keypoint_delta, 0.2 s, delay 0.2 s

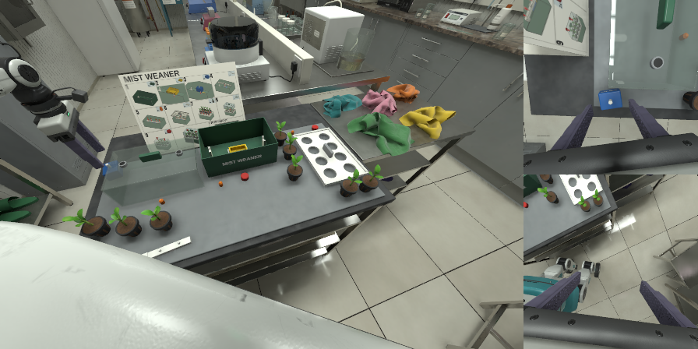R 389 95 23, 0 100 0, 96 0 -28, 128. L -551 422 415, 0 100 0, 47 0 -88, 77. Base. Head 16 52. Camera 529, 0 78 62, 100 0 0

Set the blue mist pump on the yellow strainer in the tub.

R500500500 L500507500499499501499499501 B500500500 E499500
